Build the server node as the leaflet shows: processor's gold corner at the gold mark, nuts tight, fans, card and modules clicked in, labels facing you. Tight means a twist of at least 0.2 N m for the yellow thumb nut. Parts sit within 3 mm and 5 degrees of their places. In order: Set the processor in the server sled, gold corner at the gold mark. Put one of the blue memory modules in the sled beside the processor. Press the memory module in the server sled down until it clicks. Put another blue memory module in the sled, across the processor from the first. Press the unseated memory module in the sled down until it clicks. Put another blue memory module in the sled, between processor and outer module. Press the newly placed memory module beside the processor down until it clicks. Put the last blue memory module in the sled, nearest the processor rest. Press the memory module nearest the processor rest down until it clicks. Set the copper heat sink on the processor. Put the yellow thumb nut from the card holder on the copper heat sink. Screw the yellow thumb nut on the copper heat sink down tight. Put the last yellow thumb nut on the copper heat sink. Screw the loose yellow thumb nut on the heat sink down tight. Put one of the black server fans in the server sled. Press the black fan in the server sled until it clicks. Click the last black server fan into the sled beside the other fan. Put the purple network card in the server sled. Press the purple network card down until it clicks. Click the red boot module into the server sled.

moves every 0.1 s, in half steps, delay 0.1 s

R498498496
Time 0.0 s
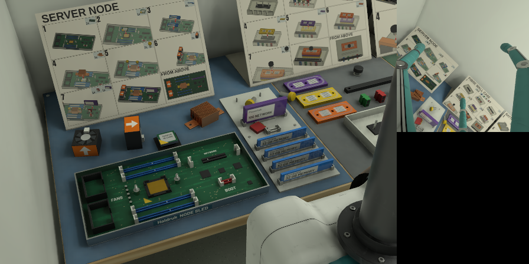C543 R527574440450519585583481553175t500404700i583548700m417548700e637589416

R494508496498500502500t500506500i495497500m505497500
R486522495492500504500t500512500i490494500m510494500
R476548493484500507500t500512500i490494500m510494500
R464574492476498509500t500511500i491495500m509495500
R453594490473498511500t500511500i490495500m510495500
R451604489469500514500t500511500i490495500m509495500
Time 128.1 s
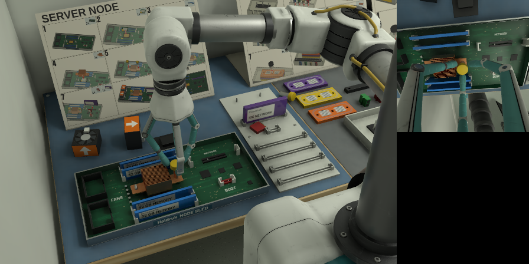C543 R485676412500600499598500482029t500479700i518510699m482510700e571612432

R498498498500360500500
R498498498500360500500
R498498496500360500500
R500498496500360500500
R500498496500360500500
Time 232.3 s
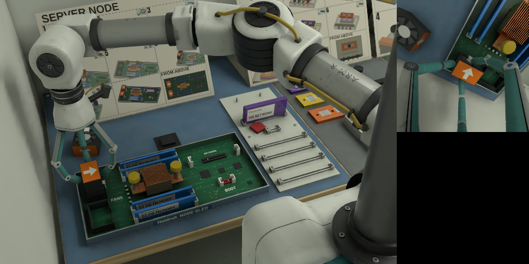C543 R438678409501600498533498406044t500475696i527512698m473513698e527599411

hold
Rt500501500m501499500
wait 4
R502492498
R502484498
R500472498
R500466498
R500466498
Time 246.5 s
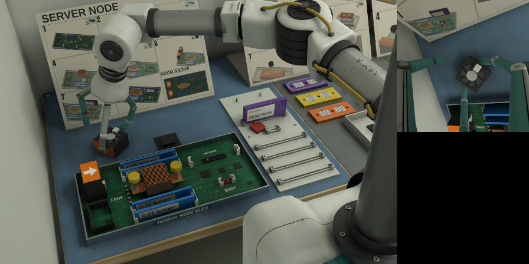C543 R438683446471595513584531455076t500452699i534525698m465525698e547605424

Ri498498500m503498500
Ri499498500m502498500
Ri500499500m500498500
Ri501499501m499499500
Ri502500501m498499500
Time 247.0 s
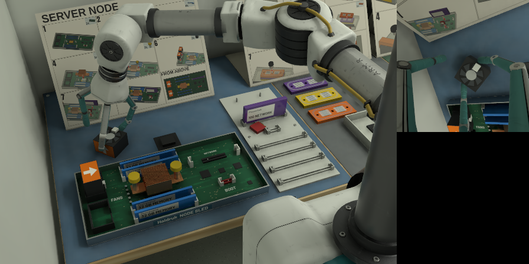C543 R438683446471595513584531455075t500452699i536523699m465523699e547605424

Ri503501501m498500501
Ri504501500m496501500
Ri504501500m496502500
hold
hold
Rm499500500
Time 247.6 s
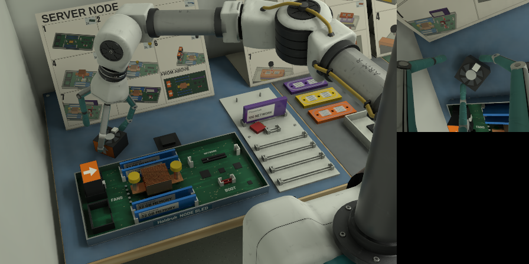C543 R438683446471595513584531455082t500452699i541524700m459524699e547605424

hold
hold
hold
R500496498
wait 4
R498486496
R498476496502498500500
R498462494504488496500
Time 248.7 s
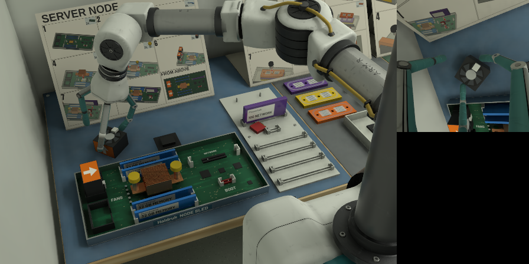C543 R438682446471595513584531455082t500452699i541524700m459524699e547605424

R497458490506476492500t500503500i498499500m502499500
R497462486509456485500t500504500i495497499m504497500
R495472480511438481500t500509499i488493498m512493499
R495480476513424477500t500502500i498499500m502499500
R493484474515418475500t500498501i503502501m498502501
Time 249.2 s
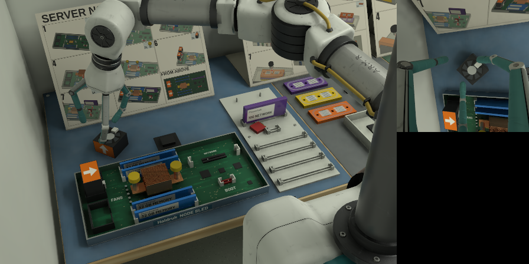C543 R438675444476596511594526479066t500459699i533519698m466519699e545601423

R493488474513414475500t500496501
R493490474511414475500
R495492474509412478500m499500500
R495492474507412478500
R495494474505412478500
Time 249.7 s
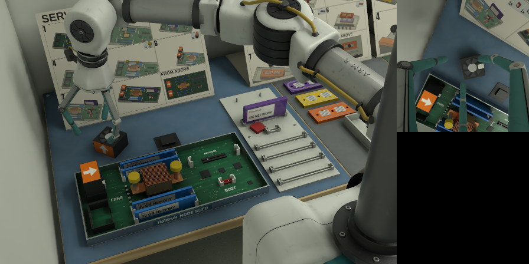C543 R438674439487599508592510538076t500456700i538522700m462522700e536601418

R495496474503412478500
R495500474503414480500
R495506476501422482500
R495516482499442486500
R497524488500464492500
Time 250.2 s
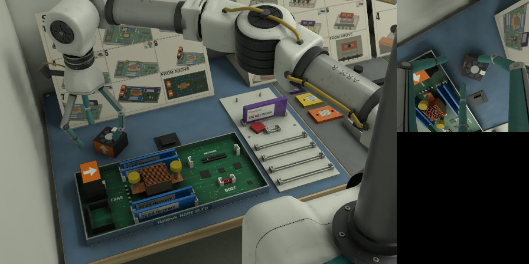C543 R437674435497600505556498583076t500456700i538522700m462522700e528601412

R500520494500482496500
R502512496
hold
hold
hold
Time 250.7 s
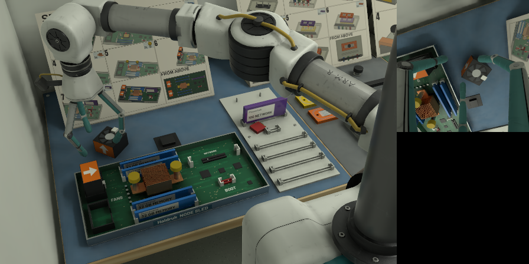C543 R437677434499600504546497589076t500456700i538522700m462522700e525603410

hold
R500498498
R500502498
R502512498496500498500
R504524500494500498500
R504536500494500498500
R504540500494500498500
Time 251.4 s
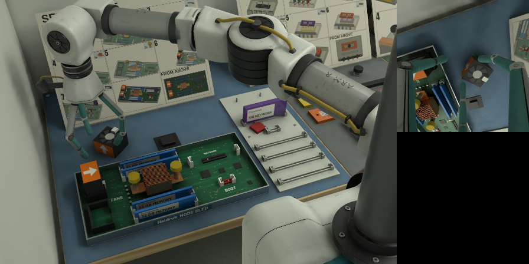C543 R438680434500600502546498589076t500456700i538522700m462522700e524605410

R502538498
R502530498
R500520498
R502512498
hold
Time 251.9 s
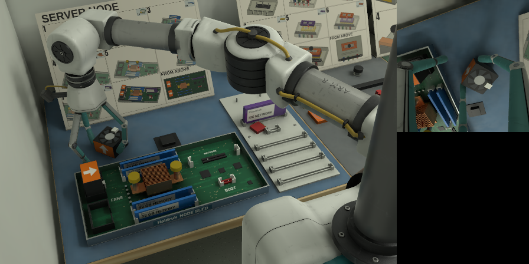C543 R438686434501600500546500589076t500456700i538522700m462522700e524610409

hold
hold
R500498496t500506500i495497500m505497500
Rt500511500i491494500m510494500
Rt500504499i495497499m505497499
Rt500503499i493496499m507496499
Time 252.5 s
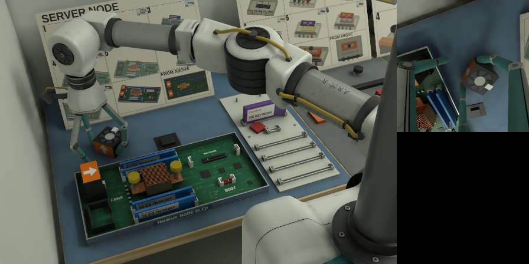C543 R438687434501600500546500589067t500461700i535520700m465520700e524610409

Rm507497498
hold
hold
hold
Ri493499499
